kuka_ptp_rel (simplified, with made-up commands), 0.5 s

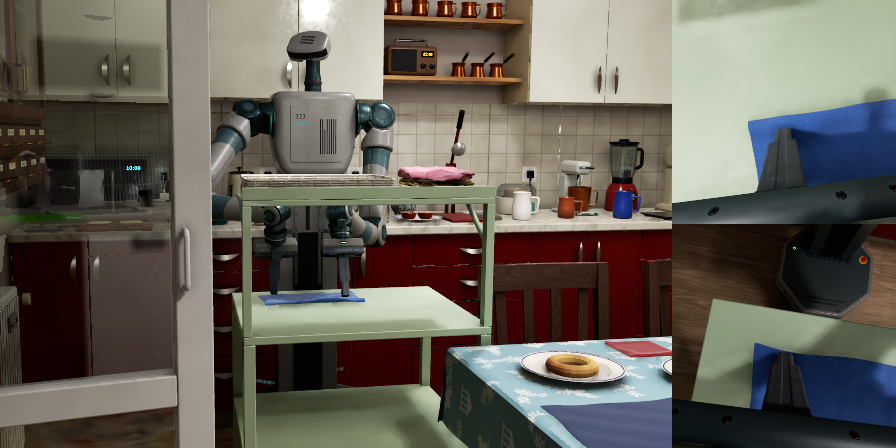R joints 45 32 -64 91 -114 100 -129, 509 -200 823, -29 0 -96, -1 100 0, 0. L joints 16 -6 -31 97 -10 -91 30, 599 7 824, 44 -1 -90, 0 -100 1, 0. Torso joints 840. Base. Camera 2793 -467 1301, -97 20 -12, 20 98 1

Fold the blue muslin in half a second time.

R: PTP_REL {A1 -0.13, A2 -0.41, A3 -0.29, A4 -0.84, A5 -0.36, A6 -0.22, A7 0.27}
R: GRIP(2.5)
L: PTP_REL {A1 -0.35, A2 0.17, A3 -0.01, A4 -0.57, A5 -0.03, A6 0.95, A7 0.13}
L: GRIP(2.5)
